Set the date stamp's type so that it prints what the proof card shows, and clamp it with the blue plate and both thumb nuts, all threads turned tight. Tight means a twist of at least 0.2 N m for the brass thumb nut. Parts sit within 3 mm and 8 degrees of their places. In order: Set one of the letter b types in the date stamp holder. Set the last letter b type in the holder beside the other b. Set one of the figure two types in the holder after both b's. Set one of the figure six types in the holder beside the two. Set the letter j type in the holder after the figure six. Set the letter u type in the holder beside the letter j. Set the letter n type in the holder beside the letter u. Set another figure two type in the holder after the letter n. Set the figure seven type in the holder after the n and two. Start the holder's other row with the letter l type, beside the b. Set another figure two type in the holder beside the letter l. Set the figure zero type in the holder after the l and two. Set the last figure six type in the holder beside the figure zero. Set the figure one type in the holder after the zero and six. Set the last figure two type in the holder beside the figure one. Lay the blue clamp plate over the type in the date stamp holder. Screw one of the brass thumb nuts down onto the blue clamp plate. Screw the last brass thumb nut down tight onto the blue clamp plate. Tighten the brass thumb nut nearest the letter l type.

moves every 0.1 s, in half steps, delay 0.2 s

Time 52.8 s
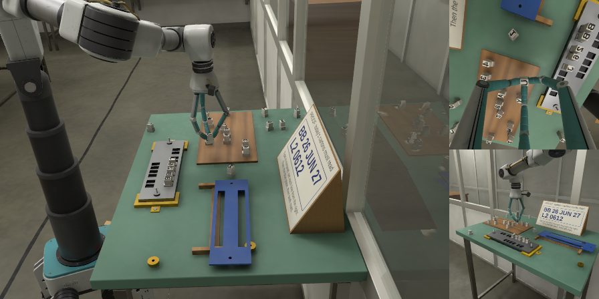C530 R474648528501600498403502524011t500486698i513507699m495503696e437547450

R413506470499522501500t500509497i489487494m500499500
R441514480499514501500
R467528491499508501500
R486534498t501510497
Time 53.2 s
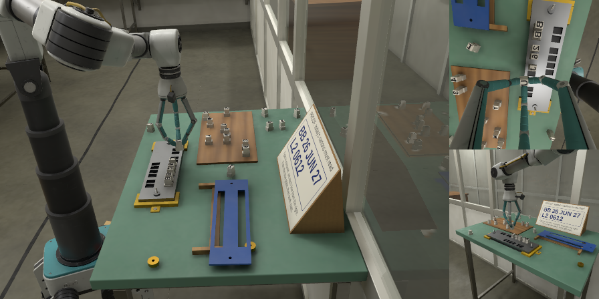C530 R455648520501600497408502540011t500486699i513507699m495503696e427547439

R494528500
hold
Rt501511496i488487494m502499499
R496498502i488486494m503499499
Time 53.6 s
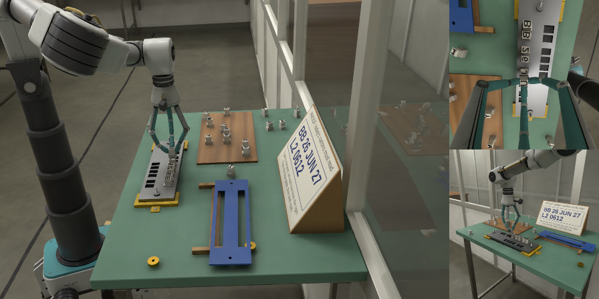C530 R450654518500600496410502544012t500485699i513507699m494503697e426549439

Rt501512496
Rt501512496i487486493
Rt501512496i487485493m503498498
R499498501t501512496i486485493
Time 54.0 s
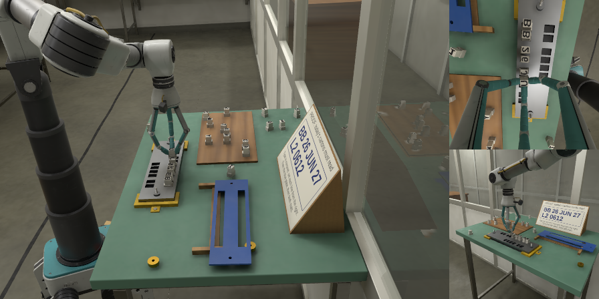C530 R449654518500600496410502544012t500485698i513507699m494504697e426549439

R500498503t501512496m504497498
Rt501512496
Rt501512496m503498499
hold
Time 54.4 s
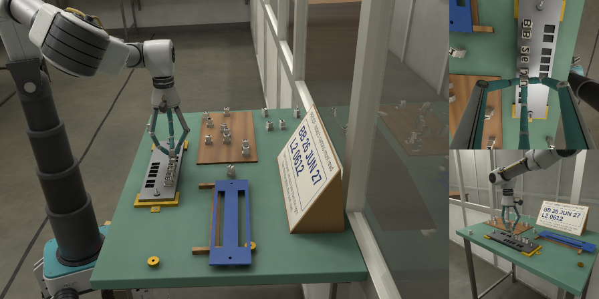C530 R449654518500600496410502544012t500485698i513507699m494504696e426549439

hold
R496500502499502499500
R497506503496508499500
R499510504493512502500
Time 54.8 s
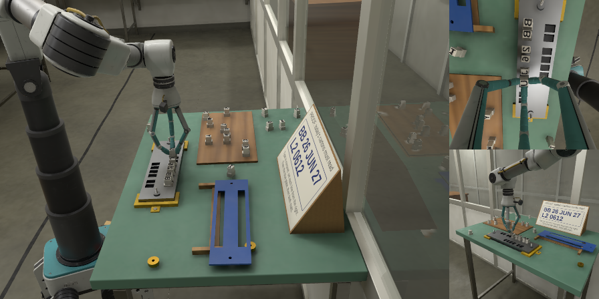C530 R450654518500600496410502544012t500485698i513507699m494503696e426549439

R499512504493512502500
R499510504
R496512502
R497510500
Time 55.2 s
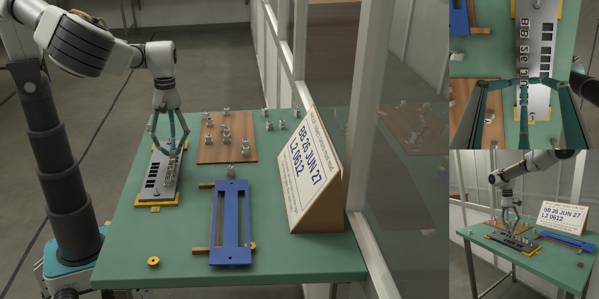C530 R450656519499600493413503549012t500485698i513507699m494503696e428551441

R497512500
R499510501
hold
hold
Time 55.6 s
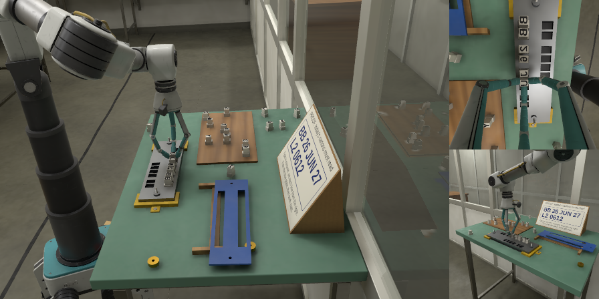C530 R450658518499600492414503550012t500485698i513507699m494503696e429552442

hold
Rt501509497i490489495m502498499
Rt500502499i497497499m501500500
Rt500499500i501500500m499500500
Rt500499500i501501500m499501500
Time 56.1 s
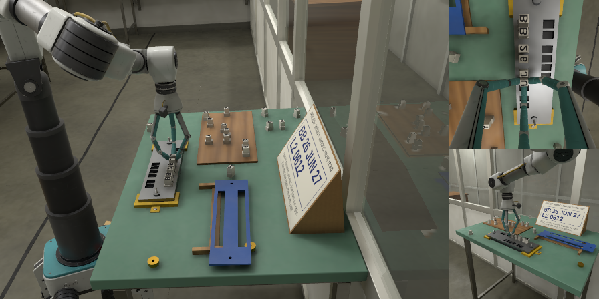C530 R450659518499600492413503550012t500485698i513507699m494503696e429553442

Rt500498500i502501500m498501500
Rt500498500m497502500
Rt500498500i502500500
Ri502501500m495503501
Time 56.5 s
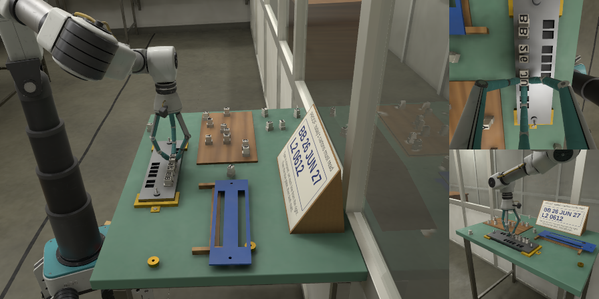C530 R450659518499600492413503550016t500483699i515509699m493504696e429553442

R496494502t500499500m494504502
R496478502t500498500m494504502
R499460501503500500500t500498501m495503502
R497442500510500498500
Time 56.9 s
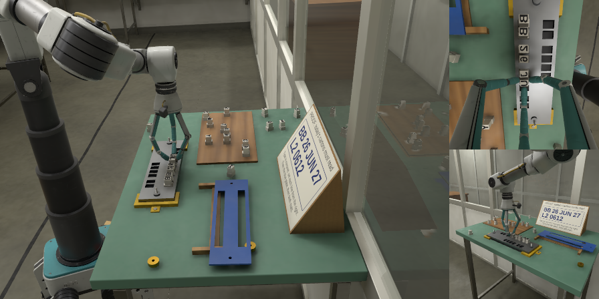C530 R450659518499600492413503550022t500481699i517510699m489507697e429553442

R497438497514500497500
R496454499513500498500
hold
Rm499500500
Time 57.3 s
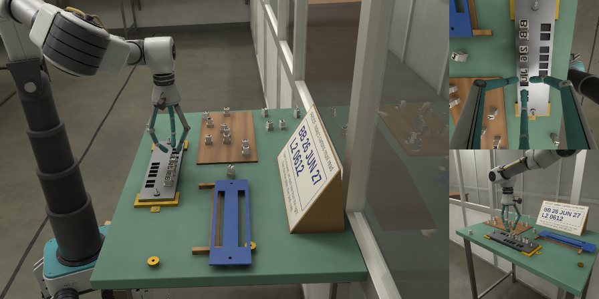C530 R450653519500600496414502550028t500479700i518510699m483510699e425549438

hold
hold
B500501501
B502503509
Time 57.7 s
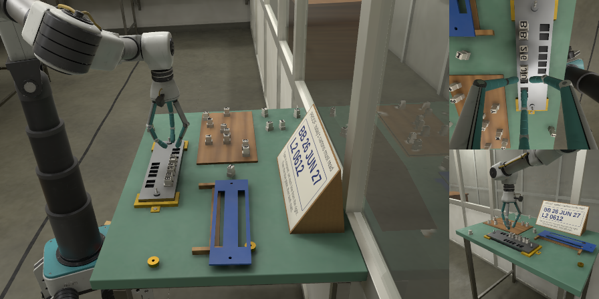C530 R450649519500600500414500550029t500479700i518510699m482510699e424547436

B505507522
B508511536
B510516549
B512519560
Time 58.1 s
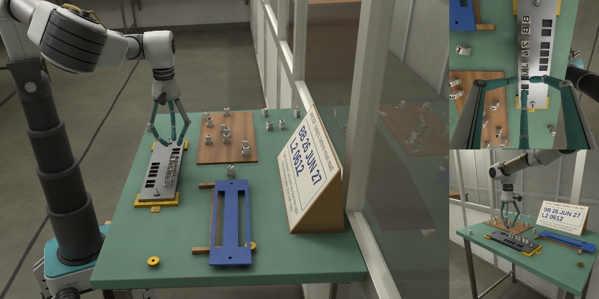C530 R450648521500600500413500549029t500479700i518510699m482510699e428547440

B513521567
B514521571
B514522572
B513521569
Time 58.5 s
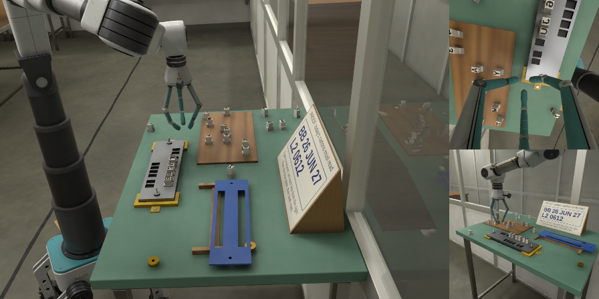C530 R456649553500600500405500532029t500479700i518510699m482510699e448547467

B512519563
B511516554
B509513543
B506509529
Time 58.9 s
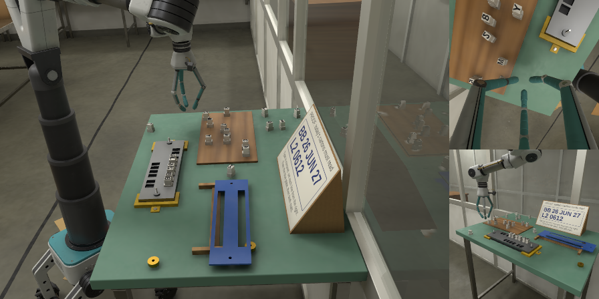C530 R456649584500600500401500514029t500479700i518510699m482510699e465547501

B502504514
hold
hold
hold
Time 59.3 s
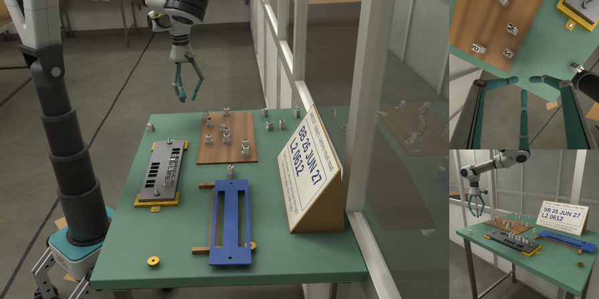C530 R453649603500600500400500502029t500479700i518510699m482510699e470547518

hold
hold
hold
hold
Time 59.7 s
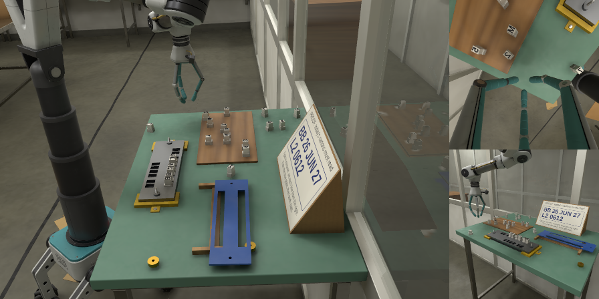C530 R454649602500600500400500502029t500479700i518510699m482510699e470547517

hold
hold
R516498498500504500500t500499500i501501500m499501500
R540500496500508500500
